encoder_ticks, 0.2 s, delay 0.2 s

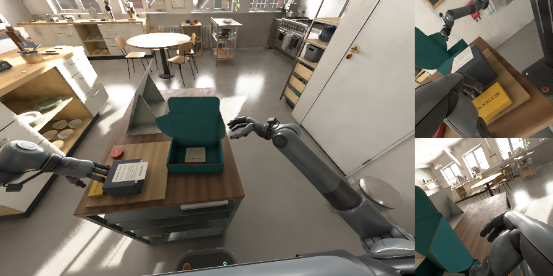R joints 4 49 -11 121 71 -41 53, 568 -158 988, 6 88 -47, 100 -8 -1, 56, tips 16 10 124, 27 83 125, 6 84 124, -16 83 121. L joints 30 99 -67 86 -31 66 63, 420 417 887, -1 -5 -100, -7 100 -5, 84, tips 17 4 124, 28 -97 125, 6 -97 125, -17 -97 121. Torso joints 658. Base. Camera 130 -7 1413, 69 -6 -72, -9 -100 0
2099,2602,1928,3419,2851,1581,2648,56,16,10,124,27,83,125,6,84,124,-16,83,121,2393,3171,1288,3032,1700,2793,2770,84,17,4,124,28,-97,125,6,-97,125,-17,-97,121,658,0,0,2048

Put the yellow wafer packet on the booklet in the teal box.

2099,2602,1928,3419,2851,1581,2648,56,16,10,123,26,83,125,6,84,124,-16,83,121,2392,3169,1288,3032,1700,2791,2769,74,17,-1,124,27,-91,125,6,-92,125,-16,-91,121,658,0,0,2048
